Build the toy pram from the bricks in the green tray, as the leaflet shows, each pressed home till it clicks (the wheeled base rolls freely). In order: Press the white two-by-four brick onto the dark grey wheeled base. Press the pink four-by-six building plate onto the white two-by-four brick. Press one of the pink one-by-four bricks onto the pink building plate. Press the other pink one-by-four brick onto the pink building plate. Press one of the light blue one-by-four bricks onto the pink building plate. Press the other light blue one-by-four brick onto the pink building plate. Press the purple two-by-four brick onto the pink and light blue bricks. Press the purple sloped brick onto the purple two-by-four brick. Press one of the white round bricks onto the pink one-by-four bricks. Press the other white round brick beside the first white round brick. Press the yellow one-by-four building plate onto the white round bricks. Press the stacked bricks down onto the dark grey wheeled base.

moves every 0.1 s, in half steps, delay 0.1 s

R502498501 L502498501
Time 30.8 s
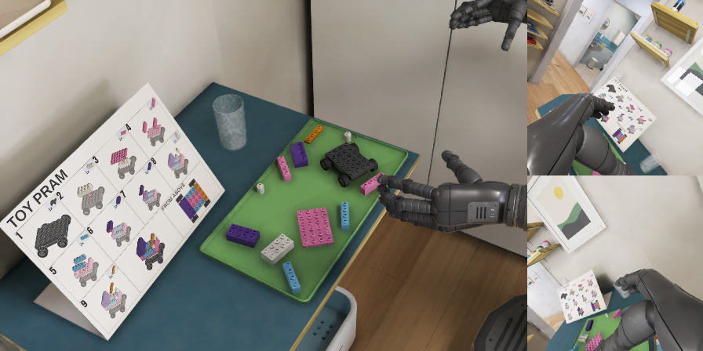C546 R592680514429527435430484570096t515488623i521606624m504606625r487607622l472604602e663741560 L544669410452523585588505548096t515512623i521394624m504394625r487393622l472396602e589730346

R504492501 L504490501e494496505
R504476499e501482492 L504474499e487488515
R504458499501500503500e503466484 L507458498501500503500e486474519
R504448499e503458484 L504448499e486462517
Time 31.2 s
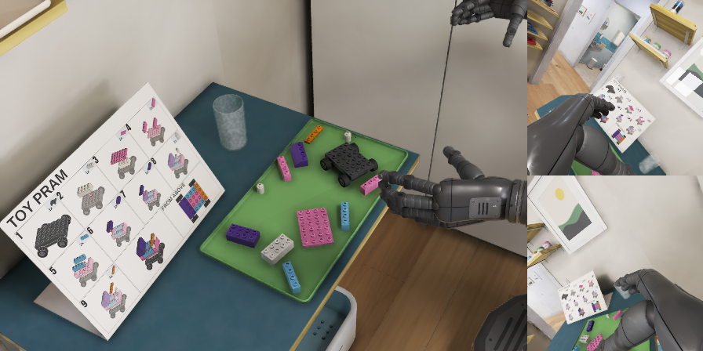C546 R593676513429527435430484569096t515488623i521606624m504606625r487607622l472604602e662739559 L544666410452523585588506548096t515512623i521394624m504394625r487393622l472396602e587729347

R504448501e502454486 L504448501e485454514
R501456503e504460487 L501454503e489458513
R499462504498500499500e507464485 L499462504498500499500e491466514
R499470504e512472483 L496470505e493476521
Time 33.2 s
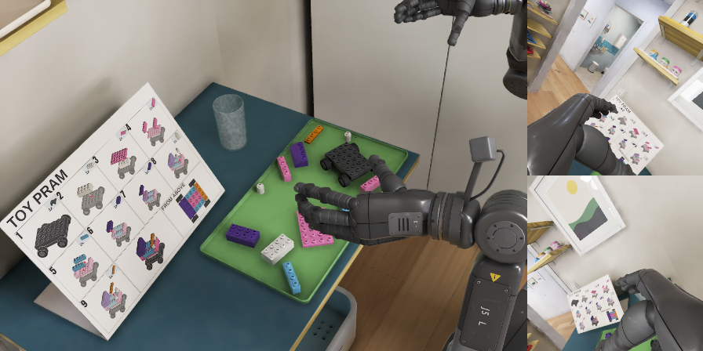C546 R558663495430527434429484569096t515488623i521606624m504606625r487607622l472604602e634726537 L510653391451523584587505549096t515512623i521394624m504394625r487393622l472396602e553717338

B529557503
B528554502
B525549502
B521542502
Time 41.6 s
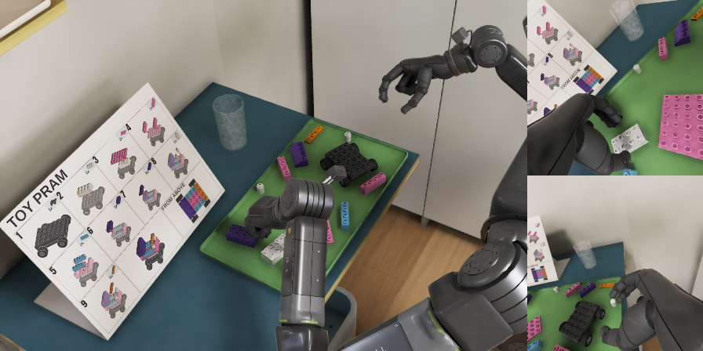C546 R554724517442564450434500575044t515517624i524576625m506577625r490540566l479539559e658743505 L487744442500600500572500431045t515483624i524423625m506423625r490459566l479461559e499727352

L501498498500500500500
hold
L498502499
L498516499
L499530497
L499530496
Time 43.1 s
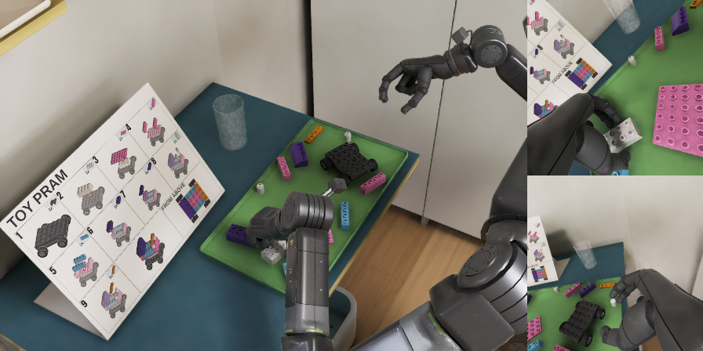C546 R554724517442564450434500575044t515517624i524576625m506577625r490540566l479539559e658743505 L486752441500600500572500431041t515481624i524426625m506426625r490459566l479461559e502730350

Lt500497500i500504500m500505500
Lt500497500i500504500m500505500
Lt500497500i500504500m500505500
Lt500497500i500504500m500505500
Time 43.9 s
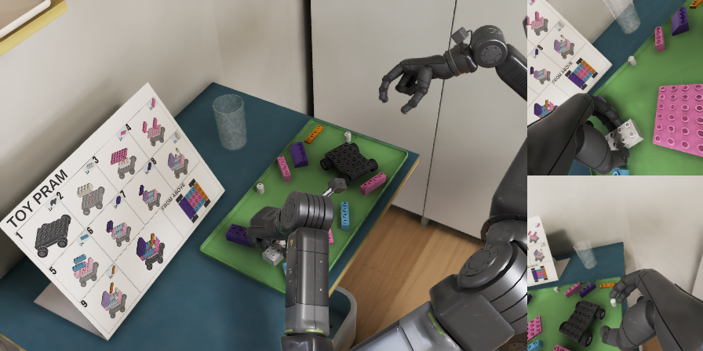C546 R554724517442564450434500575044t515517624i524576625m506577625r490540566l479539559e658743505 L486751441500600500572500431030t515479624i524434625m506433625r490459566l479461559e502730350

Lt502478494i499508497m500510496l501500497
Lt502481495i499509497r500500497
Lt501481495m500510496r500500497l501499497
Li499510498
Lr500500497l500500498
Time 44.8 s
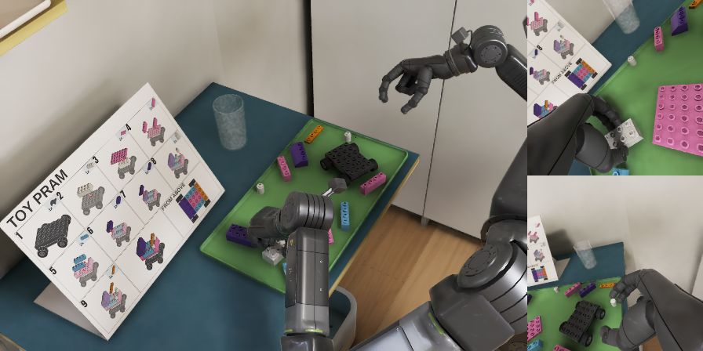C546 R554724517442564450434500575044t515517624i524576625m506577625r490540566l479539559e658743505 L487751442500600500571500429026t515475624i524434625m507434625r490460559l479461553e502730350

L519472525500532500500
L526478538500536500500
L530482543500538500500r499499499l500499499
L532486544500538500500
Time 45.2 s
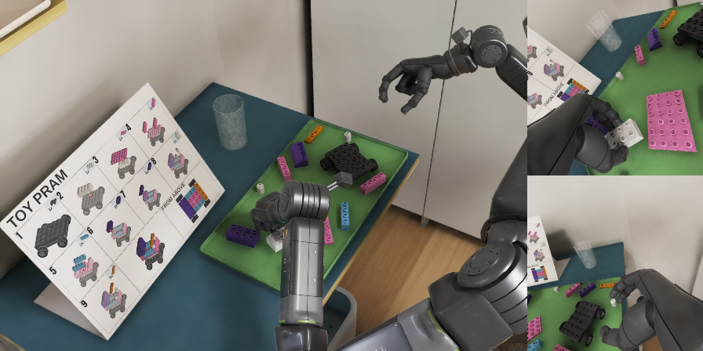C546 R554724517442564450434500575044t515517624i524576625m506577625r490540566l479539559e658743505 L490746447500600500554500416026t515475624i524434625m507434625r490459557l479460552e499727353

L534486546503538499500
L534486546501536498500t502481495r500498499l500499500
L534486546500536500500
L534486546502538501500
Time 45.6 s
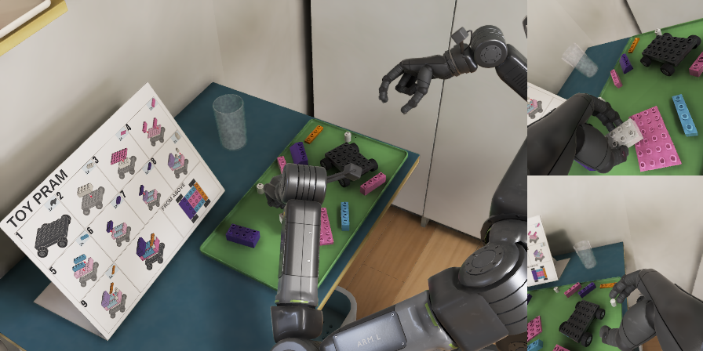C546 R554724517442564450434500575044t515517624i524576625m506577625r490540566l479539559e658743505 L497743457500600500529500404026t515475624i524434625m507434625r490458556l478459551e497726362

L532488544500536500500
L534488544500536500500
L534488546500536500500
L534490546501536498500
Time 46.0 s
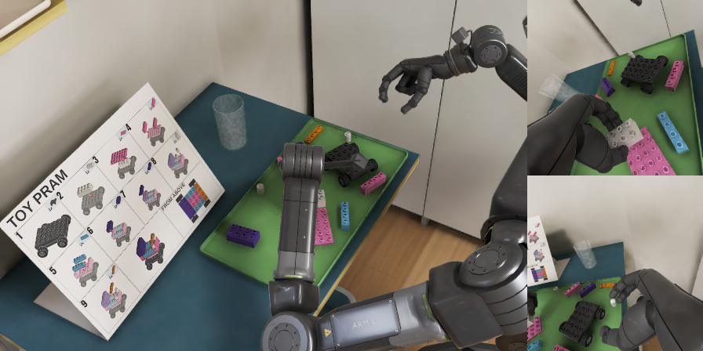C546 R554724517442564450434500575044t515517624i524576625m506577625r490540566l479539559e658743505 L505741467500600499502499400026t516475624i524434625m507434625r490457556l478458551e496724372

L534490546503536499500
L534490544502538501500
L534490544500538500500
L532490544500536500500
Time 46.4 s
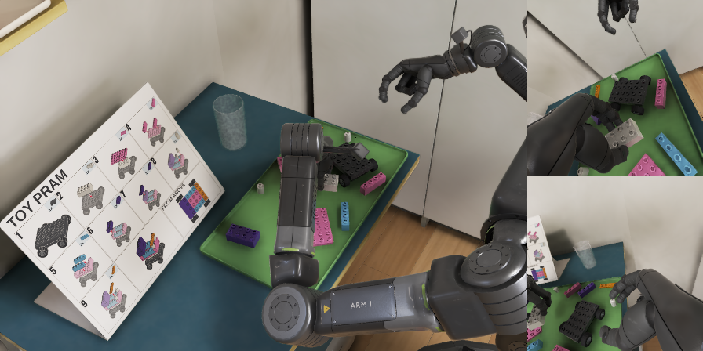C546 R554725517442564450434500575044t515517624i524576625m506577625r490540566l479539559e658743505 L512739477500600500474500403026t516475624i524434625m507434625r490457556l478458551e497722384

L532492544500536500500
L534492546502538501500
L534494546502538501500
L534496544500536500500
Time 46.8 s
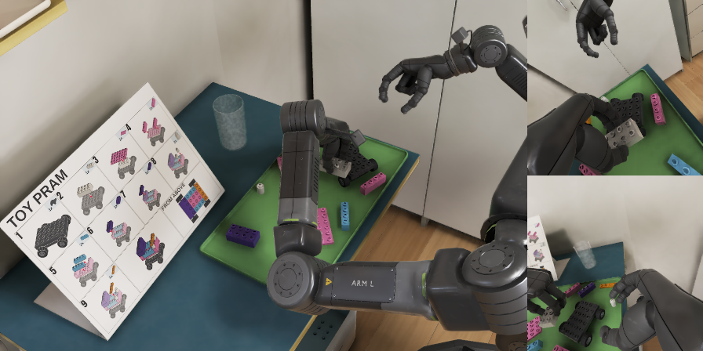C546 R554725517442564450434500575044t515517624i524576625m506577625r490540566l479539559e658743505 L519737487500600500448499414026t516475624i524434625m507434625r490457556l478458551e500718397

L532498539500536500500
L527502534502536501500
L521506528502536501500
L514512517500532500500
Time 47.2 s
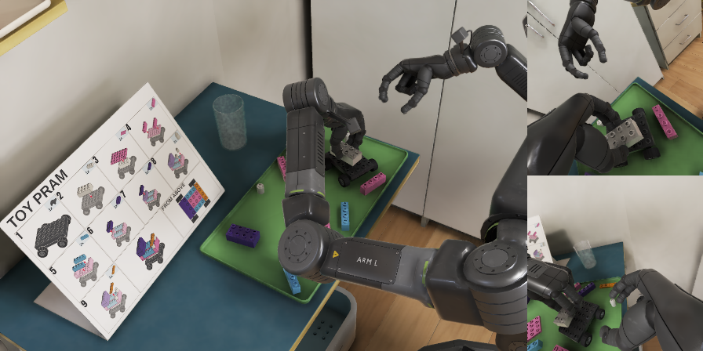C546 R554725517442564450434500575044t515517624i524576625m506577625r490540566l479539559e658743505 L526737496500600500427500432026t516475624i524434625m507434625r490457556l478458551e505714409

L506518506500524500500e508486519
L502516501500514500500e500490506
L499506497
hold
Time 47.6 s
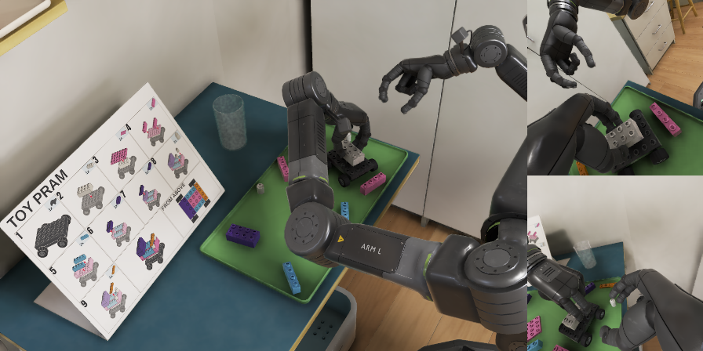C546 R554725517442564450434500575044t515517624i524576625m506577625r490540566l479539559e658743505 L528741499500600500416499446026t516475624i524434625m507434625r490457556l478458551e507711415

hold
R501498498
hold
hold
L501498496
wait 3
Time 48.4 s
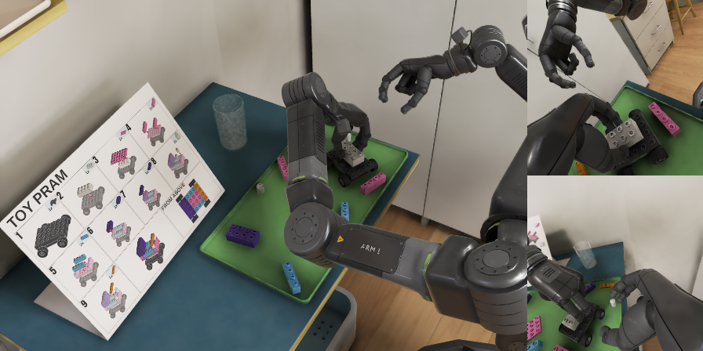C546 R554725517442564450434500575044t515517624i524576625m506577625r490540566l479539559e658743505 L528741499500600500416499446026t516475624i524434625m507434625r490457556l478458551e507711414

L499498497501500498500
L499500497499502496500e497492501
L499502497e496488501
L498504499e496490499
L501504498e497496497
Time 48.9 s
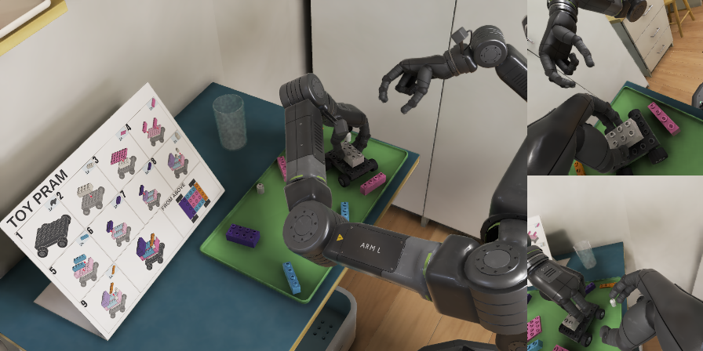C546 R554725517442564450434500575044t515517624i524576625m506577625r490540566l479539559e658743505 L528742499501600499415501447026t516475624i524434625m507434625r490457556l478458551e506710414

L501504496
L501502498
L499502497
hold
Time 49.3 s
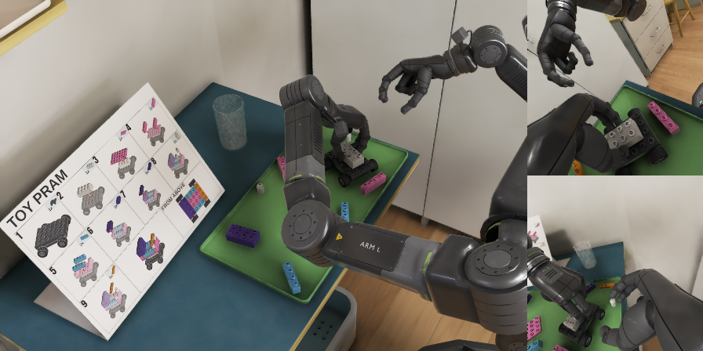C546 R554725517442564450434500575044t515517624i524576625m506577625r490540566l479539559e658743505 L528743499502600499415501447026t516475624i524434625m507434625r490457556l478458551e506710414

hold
L501504498
L501508498t503471490i498514495m499514495
L501512498t504464486i497518494m499517493
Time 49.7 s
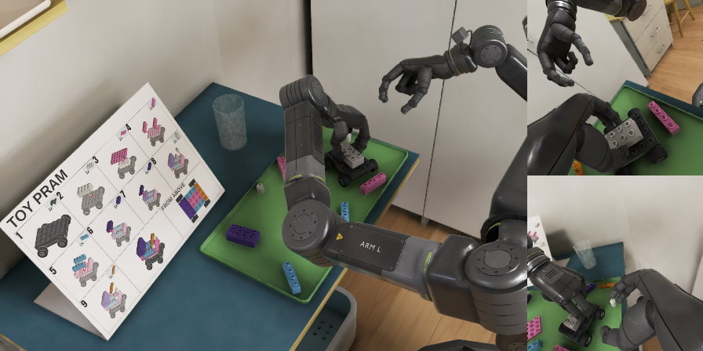C546 R554725517442564450434500575044t515517624i524576625m506577625r490540566l479539559e658743505 L528743499502600499415501447026t516476624i524434625m507434625r490457556l478458551e506710414

L499514496t504463486m499518493
L499518496t504463485
L499522497i498518494
L499526497
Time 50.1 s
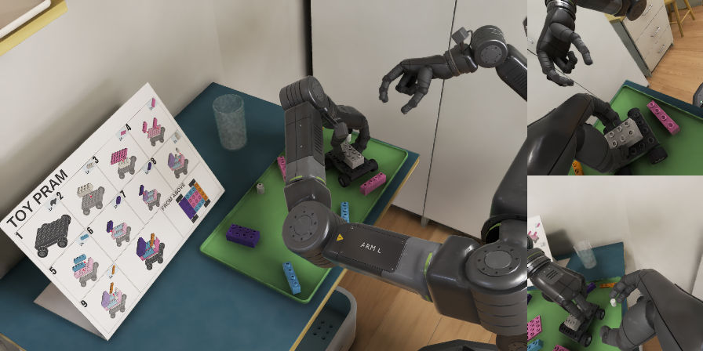C546 R554724517442564450434500575044t515517624i524576625m506577625r490540566l479539559e658743505 L528743499502600500415501447025t515475624i523435625m507435625r490457556l478458551e506710414

L499530497
L499528497
hold
hold
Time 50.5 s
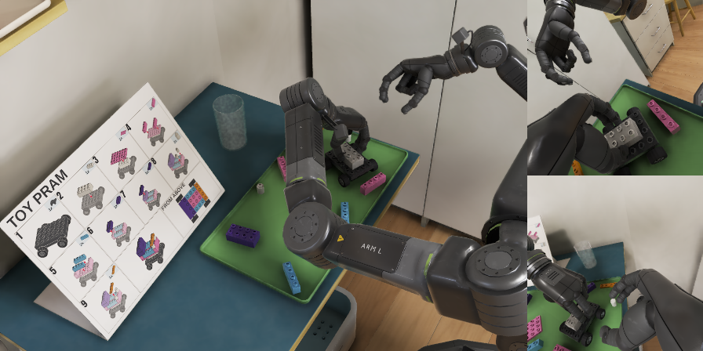C546 R554724517442564450434500575044t515517624i524576625m506577625r490540566l479539559e658743505 L528744499502600500415501447025t516475624i524435625m507435625r490457556l478458551e506710414

L499520497
L499510497
L499504497
L499500496
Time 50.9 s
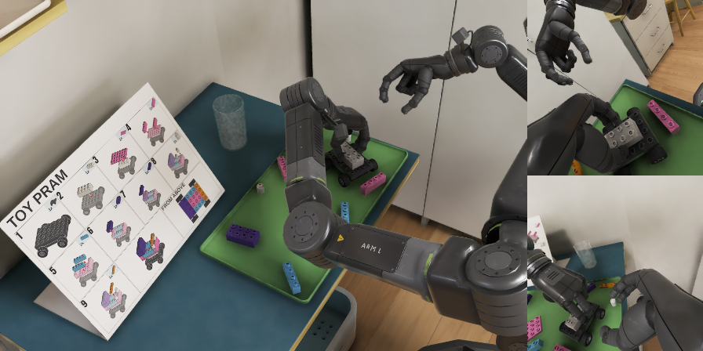C546 R554725517442564450434500575044t515517624i524576625m506577625r490540566l479539559e658743505 L528744499501600500415501447025t516475624i524435625m507435625r490457556l478458551e506710414

L499500496
hold
hold
hold
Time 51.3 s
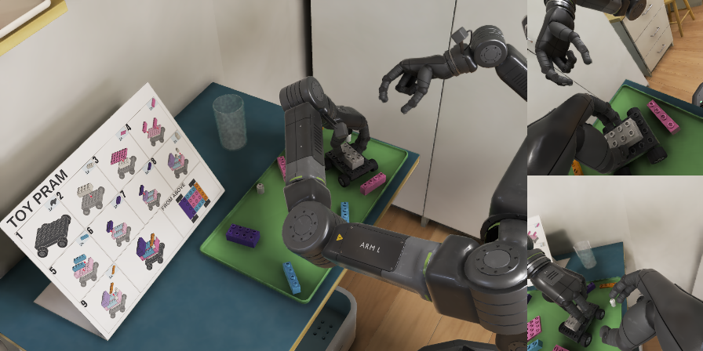C546 R554725517442564450434500575044t515517624i524576625m506577625r490540566l479539559e658743505 L528744499502600499415501447025t516475624i524435625m507435625r490457556l478458551e506710414

hold
hold
L491486489500490500500
L480474477500480500500m498518492
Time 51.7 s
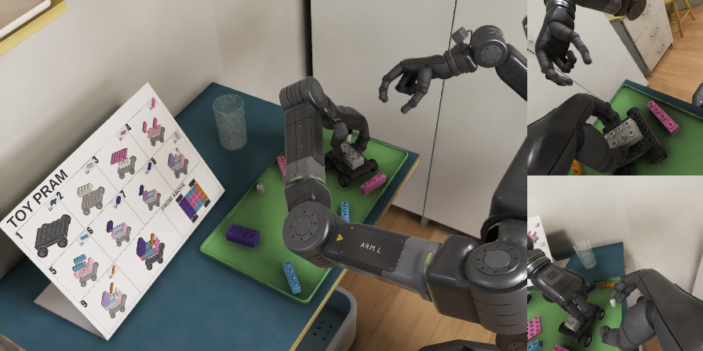C546 R554725517442564450434500575044t515517624i524576625m506577625r490540566l479539559e658743505 L528744499502600499416501446025t516475624i524435625m507435625r490457556l478458551e506710414

L461474458500472500500
L448486446500468500500
L450498446500466500500
L461506458500466500500
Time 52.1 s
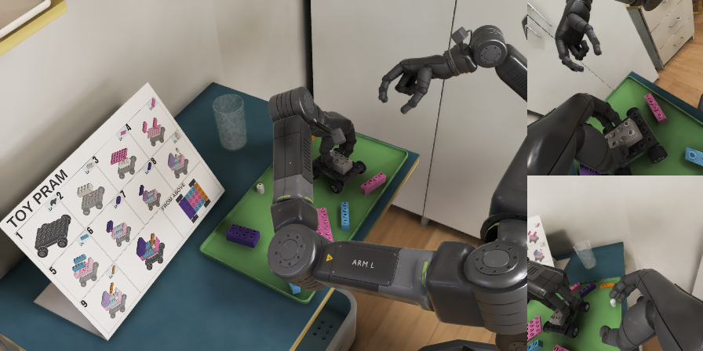C546 R554725517442564450434500575044t515517624i524576625m506577625r490540566l479539559e658743505 L519740490501600500429501430025t516475624i524434625m505435625r490457556l478458551e500712403

L478514476500474500500
L492516491500484500500
L499512496498492499500
hold
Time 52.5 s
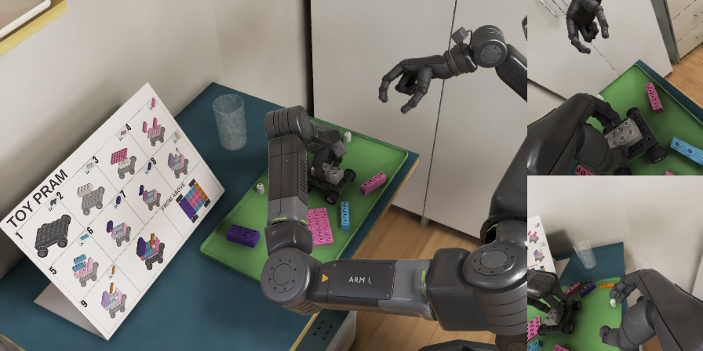C546 R554725517442564450434500575044t515517624i524576625m506577625r490540566l479539559e658743505 L515743486502600500442501419025t516475624i524434625m505435625r490457556l478458551e497715394

hold
hold
L501498498502500501500t501481494i499509497m501510496
Lt499500500i500501500m500501500
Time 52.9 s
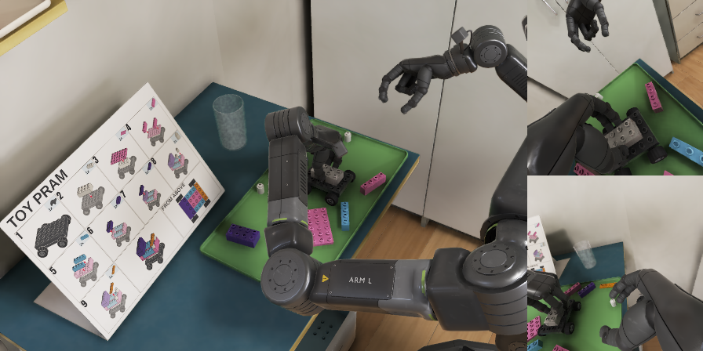C546 R554725517442564450434500575044t515517624i524576625m506577625r490540566l479539559e658743505 L515743486502600499442500418025t516475624i524434625m505435625r490457556l478458551e497716394

Lt500501500i500499500m500499500
Lt500501500i500498500m499498500
Lt501500500i500497500m499498500
Lt500501500i500497500m500497500
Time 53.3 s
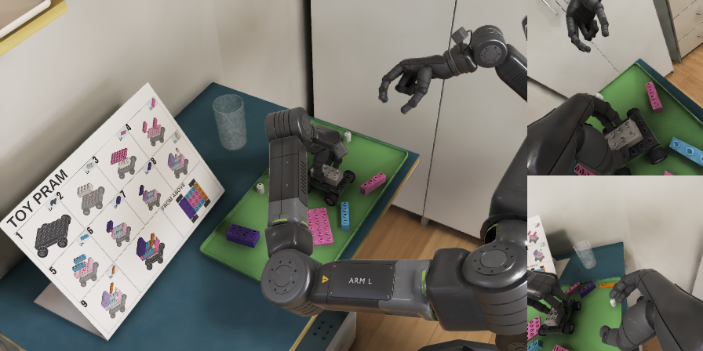C546 R554725517442564450434500575044t515517624i524576625m506577625r490540566l479539559e658743505 L515743486502600500442501418030t515478624i524433625m505433625r490457556l478458551e497716394

Lt500506500i500492500m500492500r500502504l501502502
Lt500505500m501492500r500501503l500501503
Lt500503500r500502507l501502506
Lm501498500r500500504l500501504
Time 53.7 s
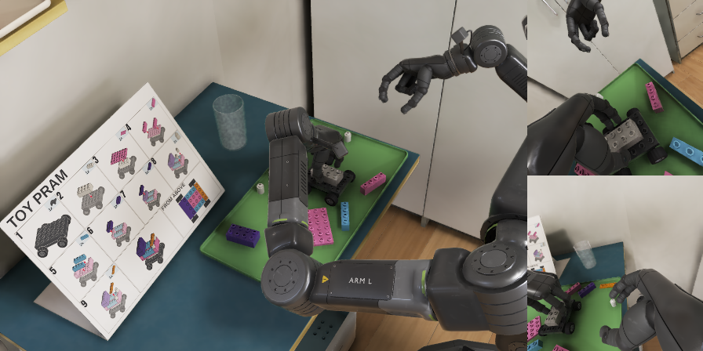C546 R554725517442564450434500575044t515517624i524576625m506577625r490540566l479539559e658743505 L515743486502600500442501418043t515483624i524425625m505425625r490458559l478459553e497716394

Lr500500504
Lt500499500r500500502l500500502
L501492498r500500502
L501484498
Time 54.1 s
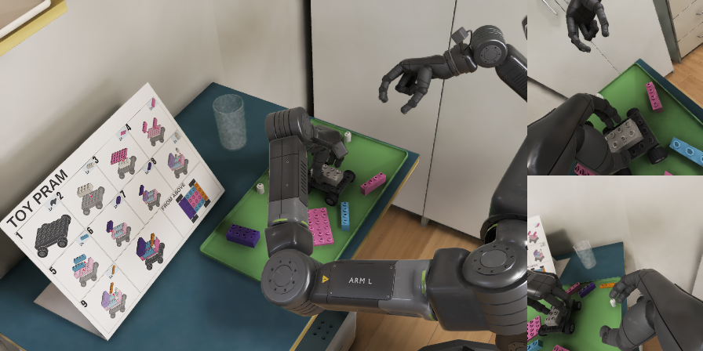C546 R554725517442564450434500575044t515517624i524576625m506577625r490540566l479539559e658743505 L515743486502600500442501418043t515482624i524424625m506424626r490459564l478460557e497716394

L501476498r500501501l501500501
L499474497r500501501
L499480497
Lr500501501l500501501
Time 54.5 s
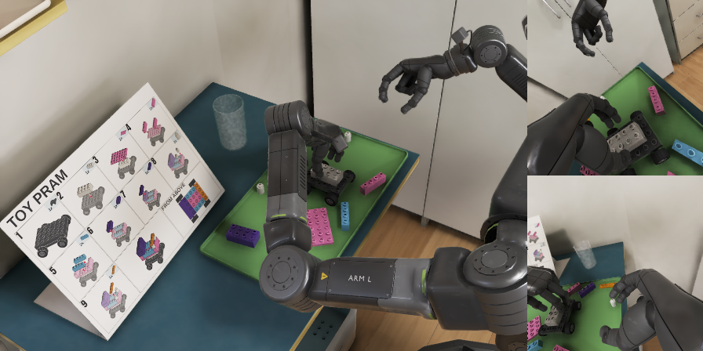C546 R554725517442564450434500575044t515517624i524576625m506577625r490540566l479539559e658743505 L515739486502600500442501418043t515482624i524424625m506424626r490459565l479460559e496714394

hold
Lr500500501
hold
Lt500501500i500499500m500501499
Lt499507502i498491502m500510495
Lt499518501i495481501m499523480
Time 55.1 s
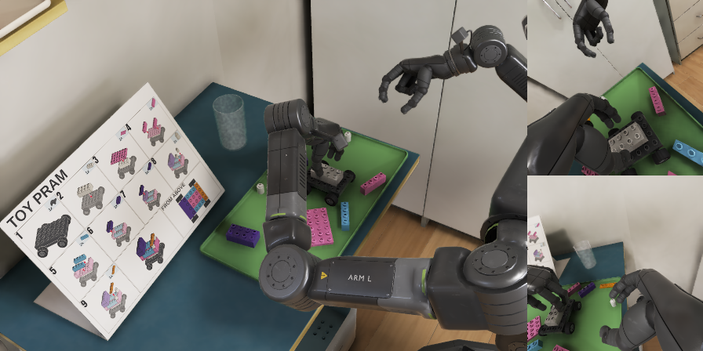C546 R554725517442564450434500575044t515517624i524576625m506577625r490540566l479539559e658743505 L515739486502600500442501418043t515482624i524424625m506425625r490460566l478461560e496713395

Lt500525499i493475499m500529462
Lt501523497i494480497m501520457
Li496489497m501509474
Lm500501488
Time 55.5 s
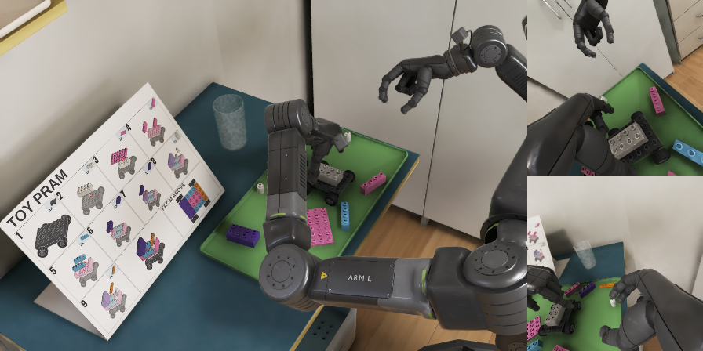C546 R554725517442564450434500575044t515517624i524576625m506577625r490540566l479539559e658743505 L515739486502600500442501418068t515509624i516396625m506456582r490460566l478461560e496713395

Lm500500495
hold
R492494493499498497500 L500492494500508500500t500489502i500505502e496488501
R479486487497494497500 L498482487500524500500t500484501i500511501
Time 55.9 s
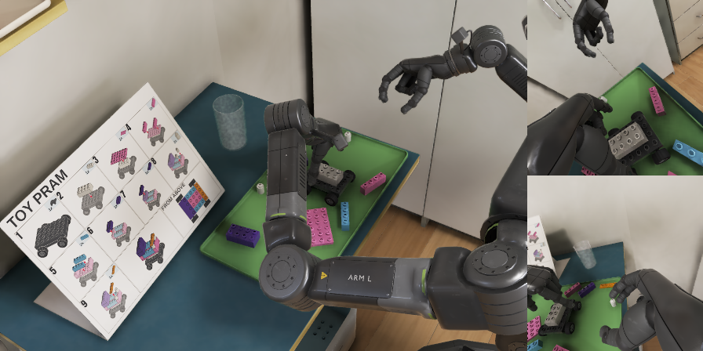C546 R554725517442564449434500575044t515517624i524576625m506577625r490540566l479539559e658743505 L515739486502600500442501419072t515512623i515395624m506456574r490460566l478461560e496713395

R457492478497490497500 L493480470500536500500t500485498i500511501
R437512467497490495500 L490488453500538500500t500489493i500511497
R425530459497490495500e433516506 L483498440500538500500t500492490i500512489
R422540454497490495500 L482506431502540501500t500497494i500508491
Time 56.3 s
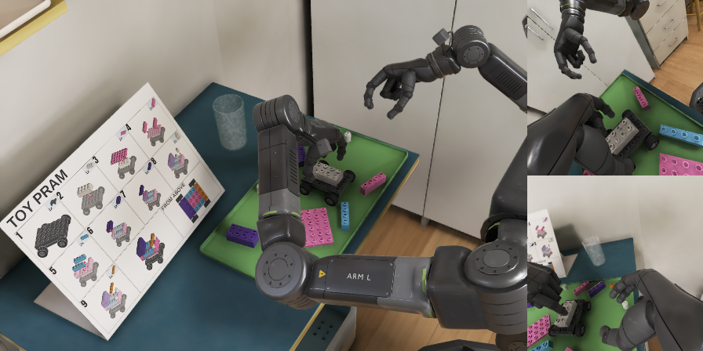C546 R544726512448564444429504571044t515517624i524576625m506577625r490540566l479539559e650742511 L513736479501600499424501436045t516493620i515410624m506456574r490460566l478461560e495711394

R426544455495492496500 L485514430500538500500t500496492i500504492
R429546459495492496500 L486520431500538500500t500497497i500501500
R439546462497492497500 L487524435500538500500t499492496i500506499m500500498r500500498l501499499
R456544467499494497500 L485530441500538500500t499499499i500502497m500501500r500500499l501500500
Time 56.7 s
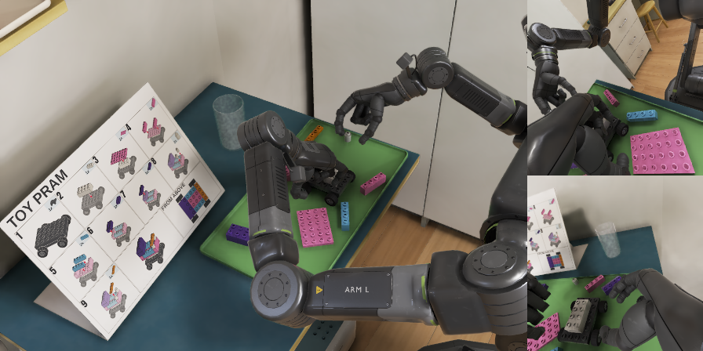C546 R528736503454564438425509565044t515517624i524576625m506577625r490540566l479539559e636747509 L509739465501600500408501460036t516488612i515417616m506456574r490460566l478461560e493712386

R476534476499496497500 L488538452500538500500m500500501r500500501
R491514489 L495540471500536500500r500500501
L498530487500526500500
R503498499 L501514496
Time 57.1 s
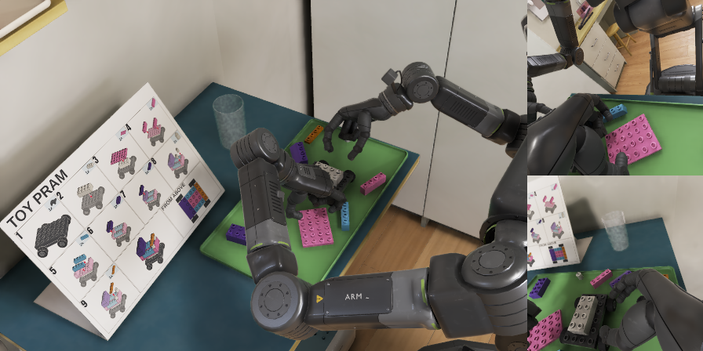C546 R523742499457564436423511563044t515517624i524576625m506577625r490540566l479539559e631749506 L507748456501600501401501486035t515487611i515419612m506456574r490460566l479461560e493715383

L501502498499504502500
hold
L501496498500500500500
hold
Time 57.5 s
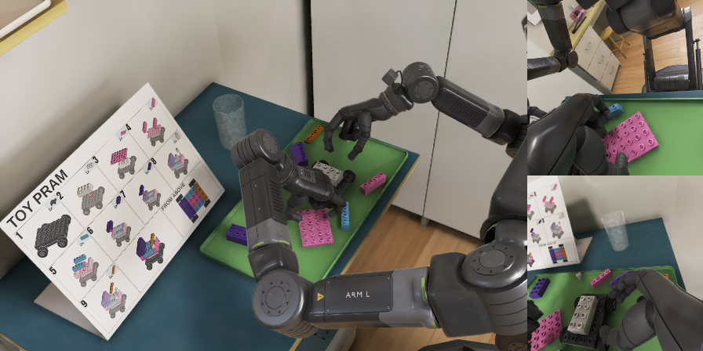C546 R523742499457564436423511563044t515517624i524576625m506577625r490540566l479539559e631749506 L507749456501600500401501489035t515488611i515419612m506456575r490460566l479461560e494715384

hold
R501496498
hold
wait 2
R499508491 L500514500
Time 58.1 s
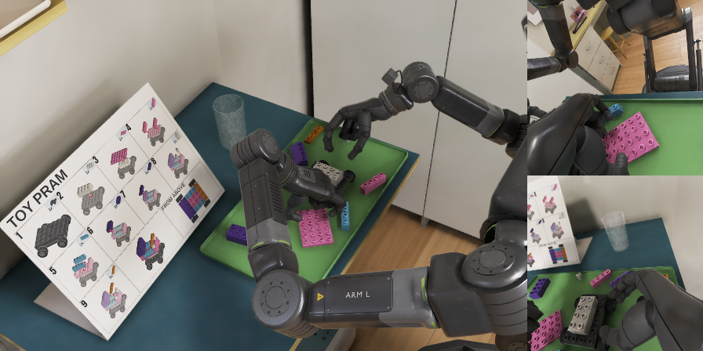C546 R523742499457564437423511563044t515517624i524576625m506577625r490540566l479539559e631749506 L507749456501600500401501489035t515488611i515419612m506456575r490460566l479461560e494715384

R495518484 L497530501
R493524481 L498532499
R494520486 L500522500
R497518491 L501514498
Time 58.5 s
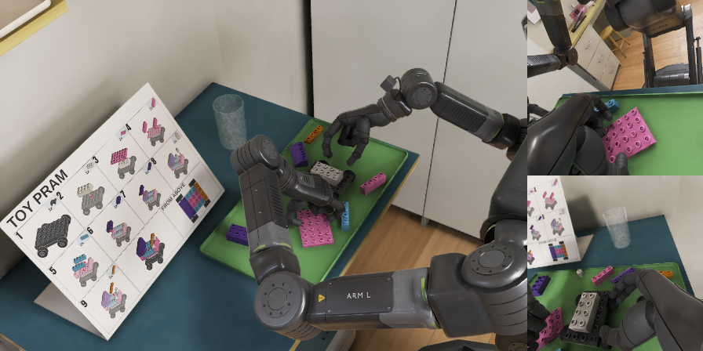C546 R522745497457564436423511563044t515517624i524576625m506577625r490540566l479539559e631750504 L506753457501600500401501489035t515488611i515419612m506456575r490460566l479461560e494717384

R499516496 L501508498
hold
R501504498
Rt497500500 Lt501500500
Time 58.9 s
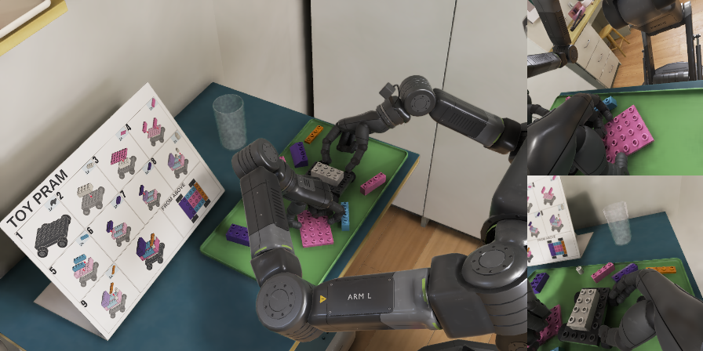C546 R522748496456564436423510563044t517517624i524576625m506576625r490540566l479539559e631751502 L506755457500600500401500489035t515487611i515419612m506456575r490460566l479461560e495718384

Ri500501501
hold
Rt496501500 Lt501497497
L503506499t501495496
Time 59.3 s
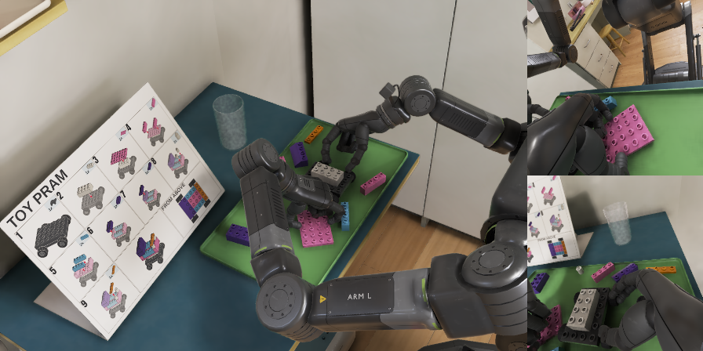C546 R522748496456564436423510563044t517517624i524575625m506576625r490540566l479539559e631751502 L506755457500600500401500489035t515487610i515419612m506456575r490460566l479461560e495718384

Rt495501500i500502500 L501506498
L501504498t500499500i500501500
Ri499502500 L501504498t500498500i500505500m500500499r500500499l500499499
Rt494500500 L501504498t500495500i501508499m500500497r500500497l500500498
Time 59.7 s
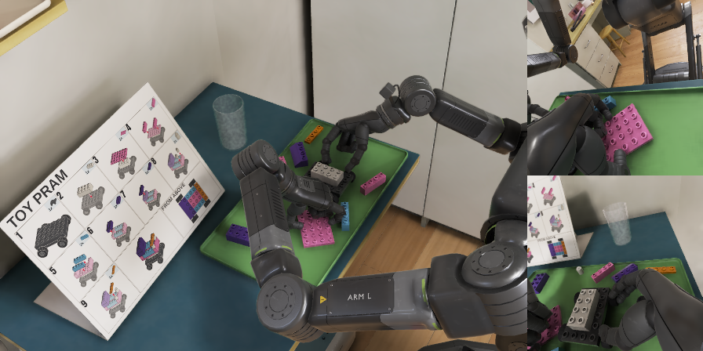C546 R521748496456564436423510563043t517518624i524576625m506576625r490540566l479539559e631751502 L506756457501600500401501489032t516484607i515418611m506456575r490460566l479461560e495718384

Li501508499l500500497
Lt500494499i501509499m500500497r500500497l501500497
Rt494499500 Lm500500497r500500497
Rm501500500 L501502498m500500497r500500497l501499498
